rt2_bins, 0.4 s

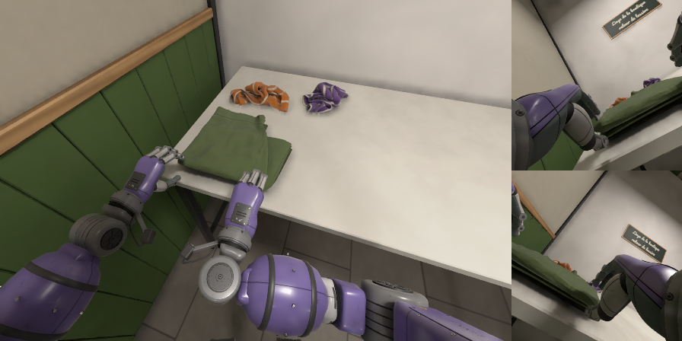R 440 14 858, 74 -20 -64, 60 -22 77, 43, tips 15 18 124, 21 76 125, 4 76 125, -12 77 122. L 507 213 859, 71 -29 -64, -62 18 -77, 43, tips 15 -18 125, 21 -76 125, 4 -76 125, -13 -76 121. Base. Head 0 52. Camera 169 0 1279, 62 0 -79, 0 -100 0

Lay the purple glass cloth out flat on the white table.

0 118 131 144 131 137 128 119 128 126 128 128 130 128 128 130 128 128 130 128 118 131 144 132 136 128 120 128 130 128 128 126 128 128 126 128 128 126 128 128 128 128 128 128
